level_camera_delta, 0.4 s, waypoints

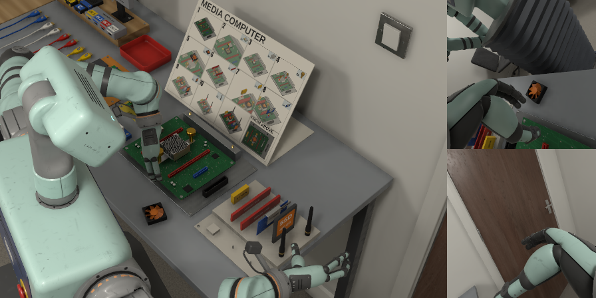R 194 1049 740, 34 34 87, 94 -11 -33, 81, tips 13 -10 103, 18 89 104, 3 90 105. L -157 1222 1110, 13 99 4, -14 -2 99, 44, tips 13 -11 104, 18 -68 106, 3 -68 106. Base. Camera 1306, 1 72 69, 100 -1 0

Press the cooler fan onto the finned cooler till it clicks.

R500500500500500500500 L498519446502481489514t500509500i500492500m500492500 B500500500
